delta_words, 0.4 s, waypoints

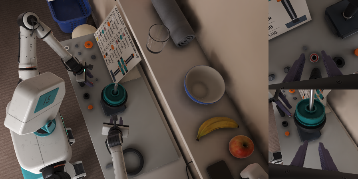R 75 1364 407, 6 78 62, 100 -1 -9, 35. L -85 1518 700, 37 93 3, 8 0 -100, 53. Base. Camera 1586, 12 91 39, 99 -13 0

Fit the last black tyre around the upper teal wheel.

R right 22 down 81 near 142 ccw 3 L right 0 tipaway 0 B500500500
